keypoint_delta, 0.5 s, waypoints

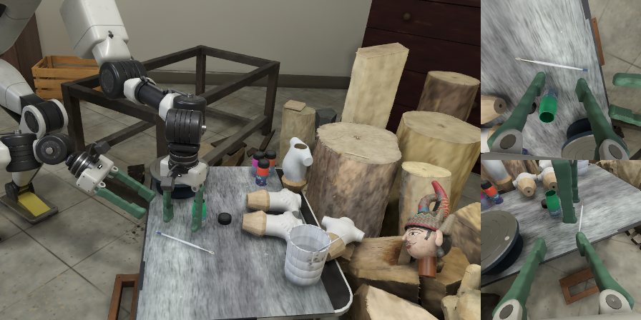R -202 592 799, 85 52 -10, -12 0 -99, 60. L -97 596 749, -1 100 -2, -92 0 39, 62. Camera 646, 4 49 87, 100 -8 0

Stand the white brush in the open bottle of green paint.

R500500500 L500526500501500499501500500
